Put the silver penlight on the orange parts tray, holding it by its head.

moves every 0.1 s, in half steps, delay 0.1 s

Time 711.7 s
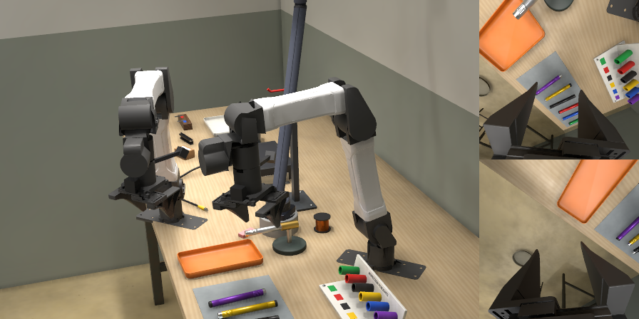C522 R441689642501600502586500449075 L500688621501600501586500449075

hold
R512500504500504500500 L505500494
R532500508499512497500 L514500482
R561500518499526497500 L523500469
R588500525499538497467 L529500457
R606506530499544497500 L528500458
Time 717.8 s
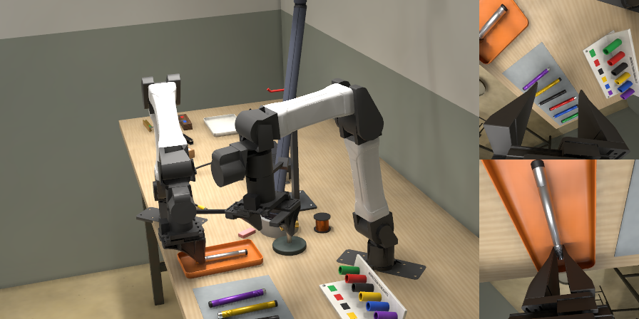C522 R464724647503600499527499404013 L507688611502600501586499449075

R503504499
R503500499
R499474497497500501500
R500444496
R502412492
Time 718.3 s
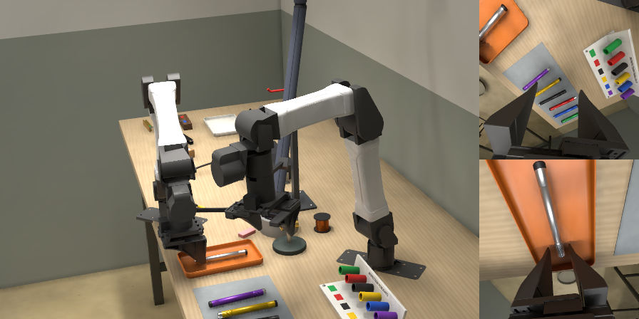C522 R464721648502600500527499404034 L507688611502600501586499449075

R502400496
R502420501
R501450503
R501478503
hold
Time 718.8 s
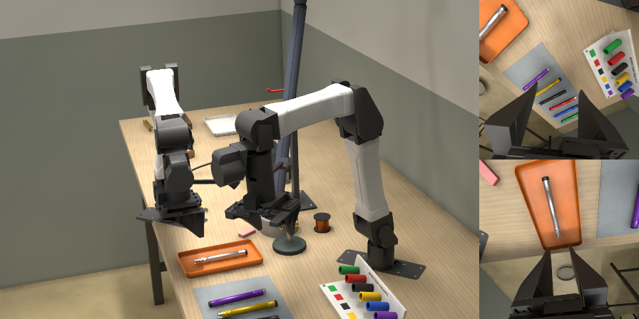C522 R464704647503600499527498404034 L507688611502600501586499449075

hold
hold
hold
hold
hold
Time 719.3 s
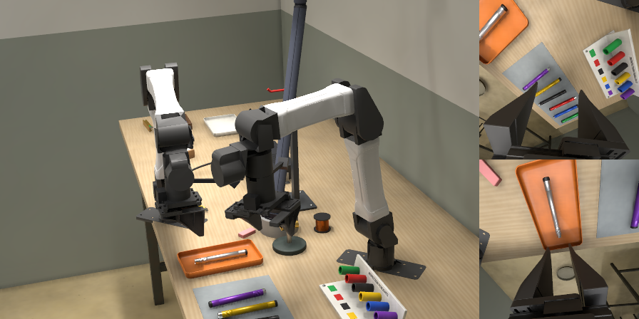C522 R464704647503600499527498404034 L507688611502600501586499449075

hold
hold
hold
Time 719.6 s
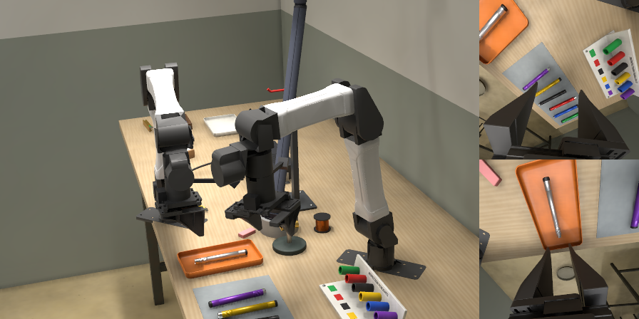C522 R464704647503600499527498404034 L507688611502600501586499449075

hold
hold
hold
hold
L499498497
done
